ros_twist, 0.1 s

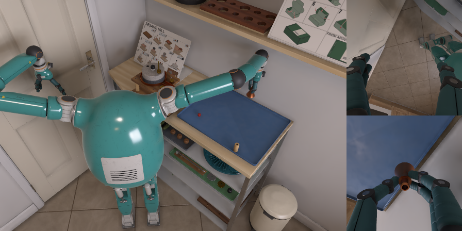R 264 -755 131, 0 0 -100, 98 -21 0, 15, tips 0 -17 145, 12 15 146, -12 15 146. L 251 378 239, 0 -1 -100, -35 -94 1, 126, tips 0 75 145, 12 -74 147, -12 -74 147. Base. Camera -903 -156 1198, 68 -7 -73, -11 -99 0

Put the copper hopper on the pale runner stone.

right_twist: {linear: {x: -0.014, y: 0.016, z: 0.000}, angular: {x: 0.00, y: 0.00, z: 0.00}}
right_gripper: {position: 0.001}
right_thumb: {thumb_x: 0.000, thumb_y: 0.000, thumb_z: 0.000}
right_index: {index_x: 0.000, index_y: 0.000, index_z: 0.000}
right_middle: {middle_x: 0.000, middle_y: 0.000, middle_z: 0.000}
left_twist: {linear: {x: 0.000, y: 0.000, z: 0.000}, angular: {x: 0.00, y: 0.00, z: 0.00}}
left_gripper: {position: 0.126}
left_thumb: {thumb_x: 0.000, thumb_y: 0.000, thumb_z: 0.000}
left_index: {index_x: 0.000, index_y: 0.000, index_z: 0.000}
left_middle: {middle_x: 0.000, middle_y: 0.000, middle_z: 0.000}
cmd_vel: {linear: {x: 0.000, y: 0.000}, angular: {z: 0.00}}
